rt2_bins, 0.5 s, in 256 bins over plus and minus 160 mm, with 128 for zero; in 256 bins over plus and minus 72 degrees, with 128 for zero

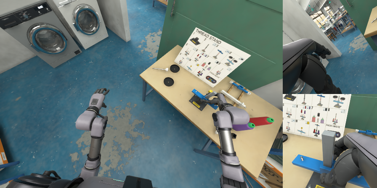R 531 -412 108, 33 43 -84, 80 -60 1, 41, tips 15 19 124, 23 75 126, 5 75 126, -11 40 66, -27 38 59. L 409 292 119, 43 6 -90, -90 -4 -43, 96, tips 15 12 123, 26 -105 124, 5 -106 125, -16 -106 122, -40 -102 103. Base. Head 9 67. Camera 218 10 739, 39 6 -92, 16 -99 0

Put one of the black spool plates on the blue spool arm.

0 127 120 179 123 127 133 129 128 127 128 128 129 128 128 130 128 128 128 128 128 128 128 128 128 128 128 128 128 0 128 128 128 128 128 128 128 128 128 128 128 128 128 128 128 128 128 128 128 128
